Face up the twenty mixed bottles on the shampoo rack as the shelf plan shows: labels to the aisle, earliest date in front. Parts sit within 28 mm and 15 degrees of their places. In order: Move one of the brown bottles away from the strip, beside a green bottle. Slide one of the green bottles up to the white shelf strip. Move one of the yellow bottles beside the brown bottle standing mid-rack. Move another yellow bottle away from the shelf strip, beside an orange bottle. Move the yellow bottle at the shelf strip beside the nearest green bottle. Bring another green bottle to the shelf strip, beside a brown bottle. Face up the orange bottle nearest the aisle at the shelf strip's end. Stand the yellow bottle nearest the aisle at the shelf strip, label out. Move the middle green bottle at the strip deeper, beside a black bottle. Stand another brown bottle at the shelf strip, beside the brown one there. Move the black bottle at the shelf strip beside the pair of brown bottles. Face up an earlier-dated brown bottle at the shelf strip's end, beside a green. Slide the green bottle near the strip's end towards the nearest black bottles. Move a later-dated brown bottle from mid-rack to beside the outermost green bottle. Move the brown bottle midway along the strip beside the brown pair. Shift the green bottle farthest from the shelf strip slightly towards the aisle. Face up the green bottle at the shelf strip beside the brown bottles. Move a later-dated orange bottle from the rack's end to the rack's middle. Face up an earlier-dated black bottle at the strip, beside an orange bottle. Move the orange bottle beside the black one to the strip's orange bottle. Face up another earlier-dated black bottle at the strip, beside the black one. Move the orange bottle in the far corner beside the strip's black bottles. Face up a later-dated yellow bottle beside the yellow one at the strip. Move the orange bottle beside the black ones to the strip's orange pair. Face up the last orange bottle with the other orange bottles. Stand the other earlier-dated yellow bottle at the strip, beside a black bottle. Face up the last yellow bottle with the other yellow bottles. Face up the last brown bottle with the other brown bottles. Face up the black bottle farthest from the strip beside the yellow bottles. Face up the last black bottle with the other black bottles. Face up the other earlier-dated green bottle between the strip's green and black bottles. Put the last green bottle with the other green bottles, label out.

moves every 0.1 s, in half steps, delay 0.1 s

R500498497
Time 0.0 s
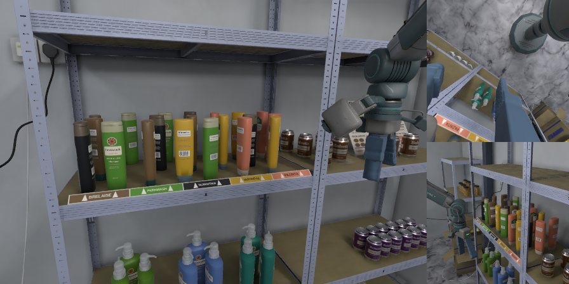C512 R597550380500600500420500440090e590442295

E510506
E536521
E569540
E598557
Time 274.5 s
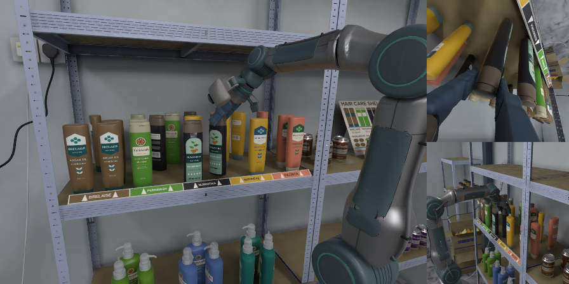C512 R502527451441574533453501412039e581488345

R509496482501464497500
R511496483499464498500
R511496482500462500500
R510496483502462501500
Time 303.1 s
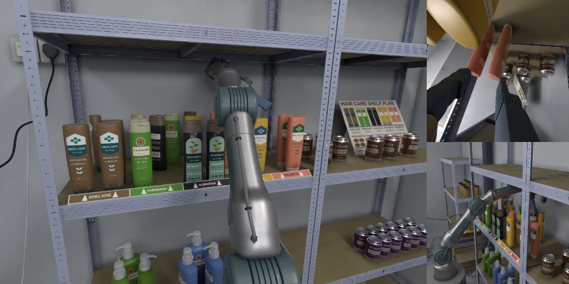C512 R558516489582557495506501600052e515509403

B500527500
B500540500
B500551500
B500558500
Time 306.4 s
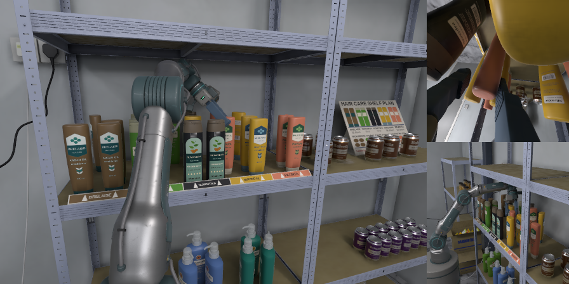C512 R517531470568573495507500600040e471504381

R500496496500500500460
hold
R500494496
R498482498
R498470498
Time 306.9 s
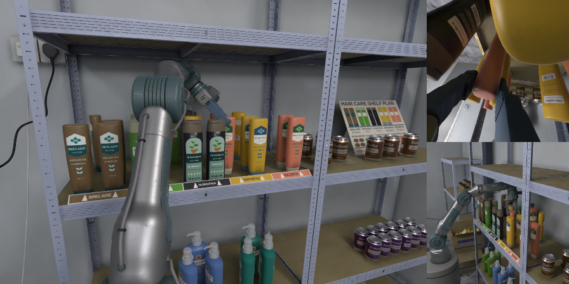C512 R517530470568573495507500600039e471504381

R498474496
R498486494
hold
hold
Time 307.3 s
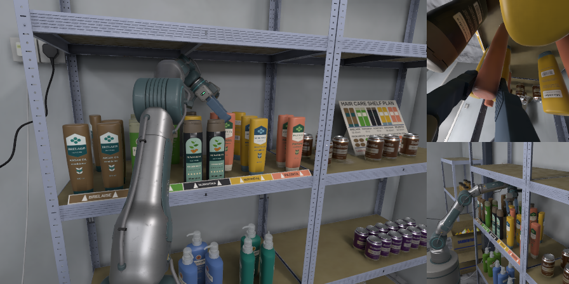C512 R517527470568573495507500600039e471505382

hold
R497496514500490498500
R494496532498482498500
R490496550498474498500
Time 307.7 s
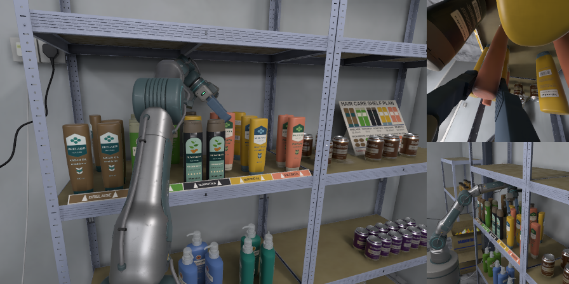C512 R517527473569573499501501600039e471506383

R489498562500468500500
R493496566500464500500
R503494567500462500500
R526494564500460498500
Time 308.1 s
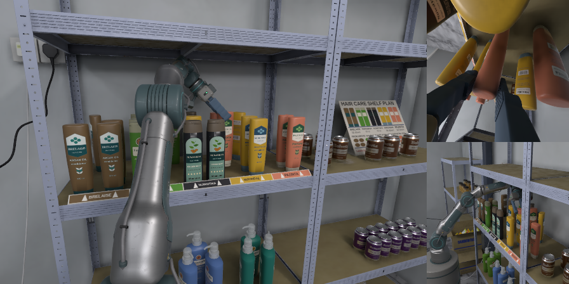C512 R516527488567573515477502597039e471509388

R547496556502462499500
R564496542502468501500
R571494528500474500500
R565494518500482500500
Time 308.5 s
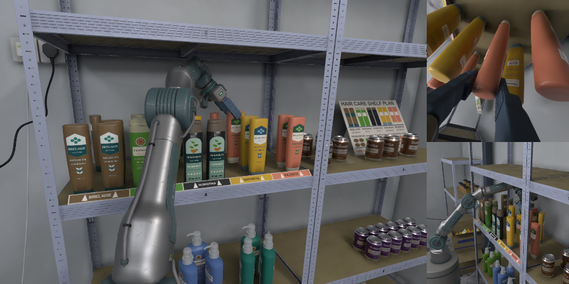C512 R529527498561573531454501589039e478511389

R554494509500488500500
R545494505501492498500
R545494503501494498500
R542494498
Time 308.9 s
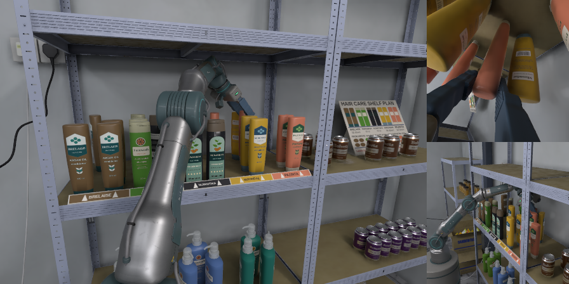C512 R539527501559573535448501586039e483513391

R542496493500498500500
R541496488
R541496481499504497500
R544494462499512497500
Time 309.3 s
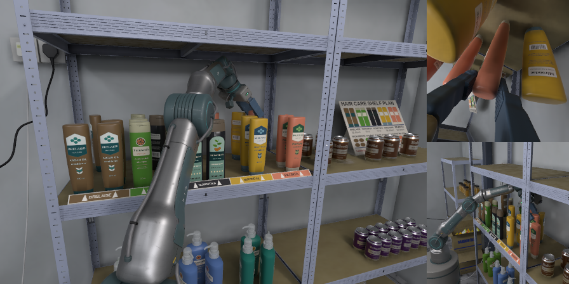C512 R549527499559572535448501586039e487513391

R546496446500518500500
R540494433500522500500
R532494429500522500500
R523494427500518500500
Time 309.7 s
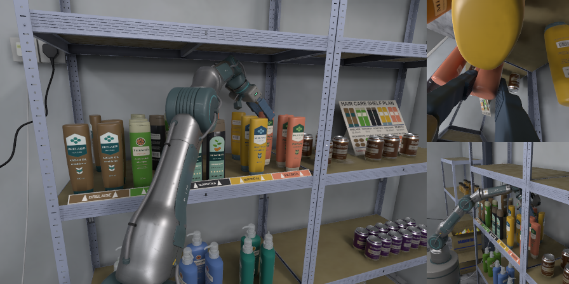C512 R558527487564572526461501592039e489508384

R523494425498516499500
R520494428498514499500
R516496435500512500500
R511500445500508500500
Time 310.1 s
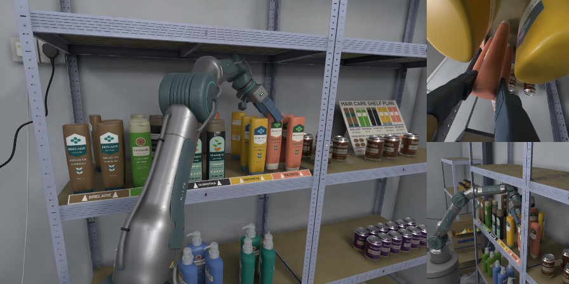C512 R562527473566572520471501596039e488501373

R506504458498506499500
R501508477
R499510491
R497508495
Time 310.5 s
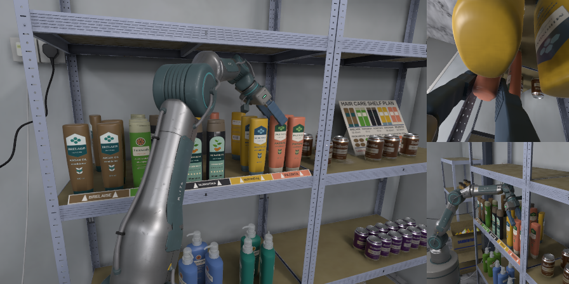C512 R563529468567572518473501596039e487499369

R497506495
R497502495
hold
R499500497499500502500
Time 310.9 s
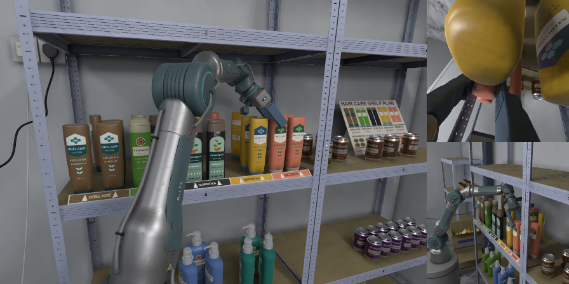C512 R563530467567572518473501596039e487498368

hold
hold
hold
R498500499500500500515
R497500501500500500507
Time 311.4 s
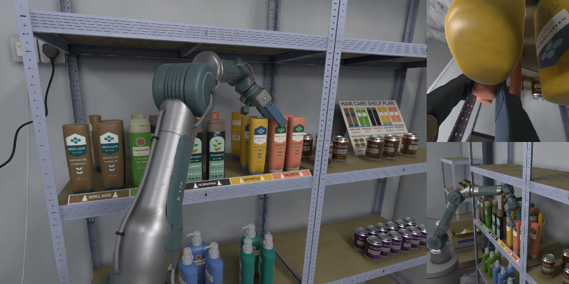C512 R563531467567572518473501596039e487499369

hold
hold
hold
hold
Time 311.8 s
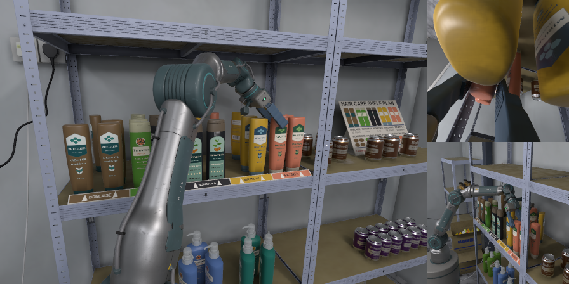C512 R563531468567573518473501596046e487499369

hold
hold
R485482493502500494500
R473464492504500487500
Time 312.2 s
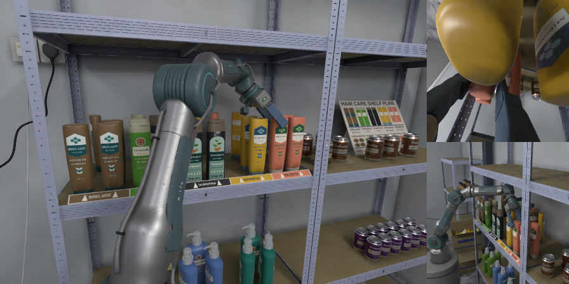C512 R563530468568572518473501596046e486498368

R462452488507500483500
R462452486507500483500
R462452488505498483500
R460454493505496485500
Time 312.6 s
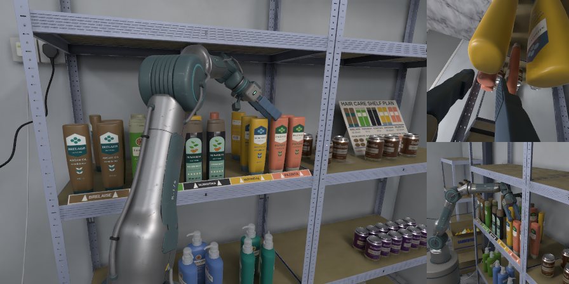C512 R555521466576562521473500596046e481495362

R453466502503488489500
R448480511502478494507
R444490521501470498500
R440494525500466500500
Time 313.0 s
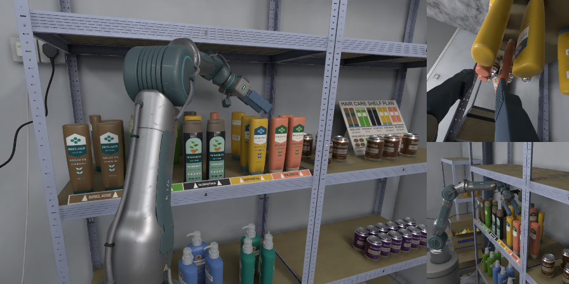C512 R545516469575557533459501591048e477492356

R437498530502464501500
R438498529502462501500
R438498529500462500500
R438496529500462500500
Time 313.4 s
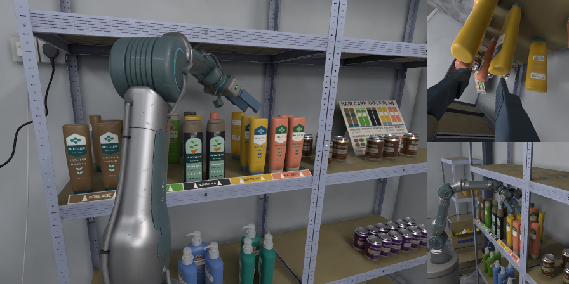C512 R532516475564557552437501577053e474490349

R440498530502462501500
R440496528501462501500
R443498529500464503500
R443496531500464503500
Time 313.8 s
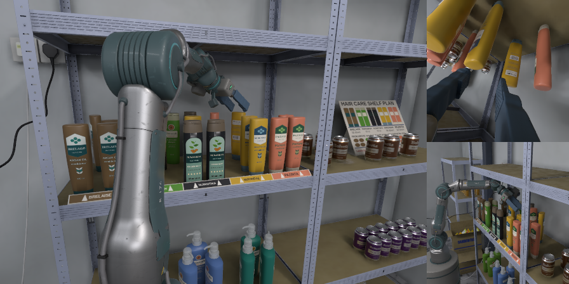C512 R519516482548557567419501558053e474489346

R445498530500462500500
R446496530500462500500
R446496531501462502500
R448498532501462502500
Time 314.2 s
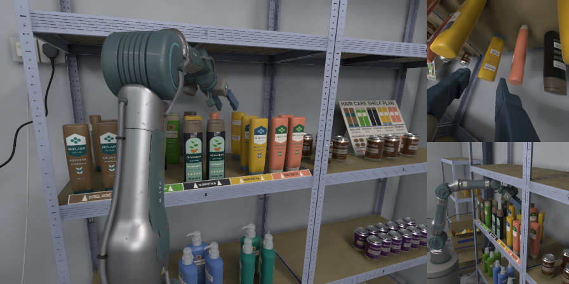C512 R508516489529558577406501534053e474490347

R451498531501464502500
R456496528500468500500
R464496524500474500500
R472496516502480502500
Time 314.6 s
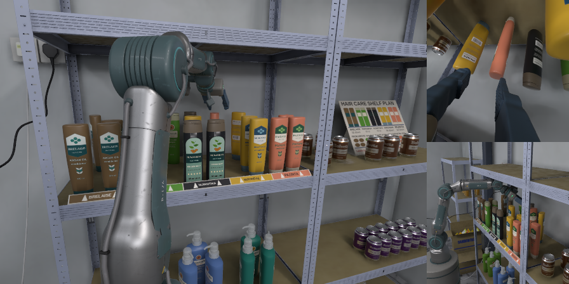C512 R499516496511558581401501512053e475491351

R485498507502488502500
hold
hold
R498496496
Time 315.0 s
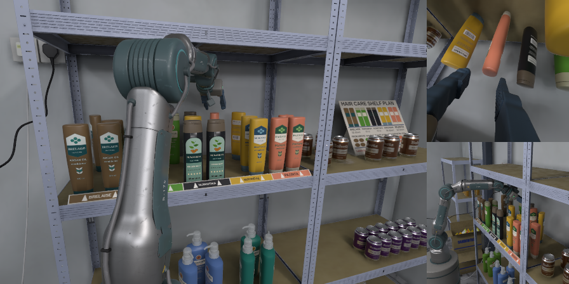C512 R498516497506557582400500507053e476491352

hold
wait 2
R499516512492500501500
R500534526484500499500
R500546538480500501500
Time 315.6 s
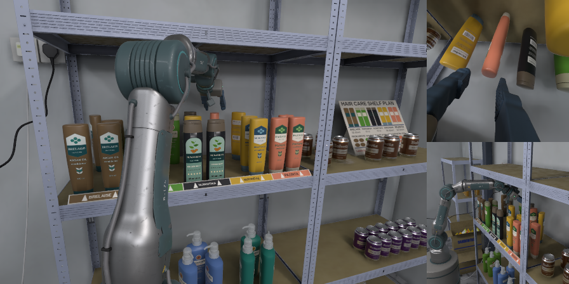C512 R498520500506562578400501507053e476493357

R502542534482500501500
R503536526484500501500
R503528520488500501500
R505520516490500501500
